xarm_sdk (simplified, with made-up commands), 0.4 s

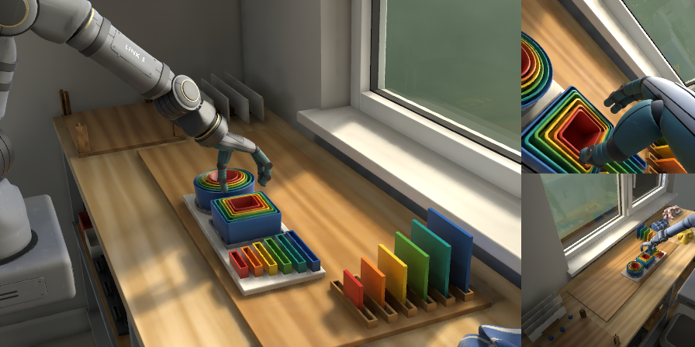R 511 -7 126, 3 -2 -100, 100 -5 3, 60, tips 12 3 105, 18 75 105, 4 75 105. Base. Camera 114 -1121 651, 33 86 -39, 92 -38 -4
arm.set_servo_cartesian([510.5, -6.7, 126.2, 178.2, 0.9, 86.9])
arm.set_gripper_position(632)
arm.move_thumb(12.3, 2.8, 104.6)
arm.move_index(17.8, 75.4, 105.3)
arm.move_middle(3.6, 75.3, 105.4)
base.move(0.0, 0.0, 0.0)

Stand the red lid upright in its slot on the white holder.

arm.set_servo_cartesian([510.5, -6.5, 125.8, 178.2, 0.9, 86.9])
arm.set_gripper_position(633)
arm.move_thumb(12.3, 2.6, 104.6)
arm.move_index(17.7, 75.0, 105.3)
arm.move_middle(3.7, 75.0, 105.4)
base.move(-3.8, -55.6, 0.0)
